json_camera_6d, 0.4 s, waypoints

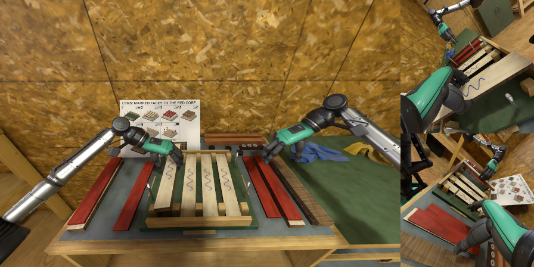R 293 94 480, -1 86 52, -100 0 -2, 96, tips 15 -11 123, 23 105 124, 6 106 125, -10 40 68, -22 38 63. L -113 130 507, 21 83 51, -98 18 10, 42, tips 15 -19 124, 21 -75 125, 4 -75 125, -12 -76 122, -28 -70 109. Base. Head 0 26. Camera 871, 0 -85 -52
{"right": {"position": [0.293, 0.094, 0.480], "rotation": [0.018, 0.518, -0.855, -1.000, 0.001, -0.020], "gripper": 0.096, "thumb": [0.015, -0.011, 0.123], "index": [0.023, 0.105, 0.124], "middle": [0.006, 0.106, 0.125], "ring": [-0.010, 0.040, 0.068], "little": [-0.022, 0.038, 0.063]}, "left": {"position": [-0.113, 0.130, 0.507], "rotation": [0.013, 0.521, -0.853, -0.978, 0.185, 0.098], "gripper": 0.042, "thumb": [0.015, -0.019, 0.124], "index": [0.021, -0.075, 0.125], "middle": [0.004, -0.075, 0.125], "ring": [-0.012, -0.076, 0.122], "little": [-0.028, -0.070, 0.109]}, "base": [0.000, 0.000, 0.000], "head": [0.000, 0.452]}

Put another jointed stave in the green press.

{"right": {"position": [0.300, 0.104, 0.495], "rotation": [0.018, 0.518, -0.855, -1.000, 0.001, -0.020], "gripper": 0.083, "thumb": [0.015, -0.002, 0.124], "index": [0.024, 0.091, 0.125], "middle": [0.006, 0.096, 0.125], "ring": [-0.010, 0.040, 0.067], "little": [-0.021, 0.039, 0.060]}, "left": {"position": [-0.113, 0.136, 0.512], "rotation": [0.012, 0.525, -0.851, -0.979, 0.181, 0.098], "gripper": 0.028, "thumb": [0.017, -0.061, 0.108], "index": [0.021, -0.051, 0.119], "middle": [0.004, -0.061, 0.121], "ring": [-0.012, -0.070, 0.121], "little": [-0.028, -0.070, 0.109]}, "base": [0.000, 0.000, 0.000], "head": [0.000, 0.452]}
